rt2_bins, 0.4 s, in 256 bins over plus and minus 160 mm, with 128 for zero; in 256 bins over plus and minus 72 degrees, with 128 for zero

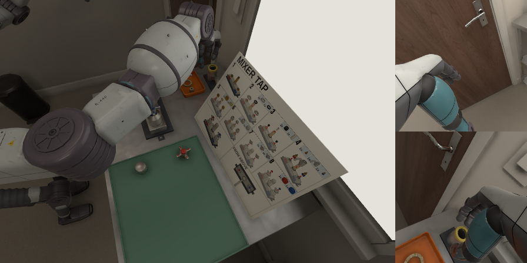R 1004 -34 120, 1 5 -100, 86 51 3, 50, tips 21 23 153, 34 93 154, 9 93 155. L 706 475 204, 0 0 -100, -100 0 0, 119, tips 22 14 152, 30 -130 154, 6 -130 154. Base. Camera 691 -611 618, 23 47 -85, 91 -41 2

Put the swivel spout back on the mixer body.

0 149 126 124 128 128 136 149 128 128 128 128 128 128 128 128 128 128 128 128 128 128 128 0 128 128 128 128 128 128 128 128 128 128 128 128
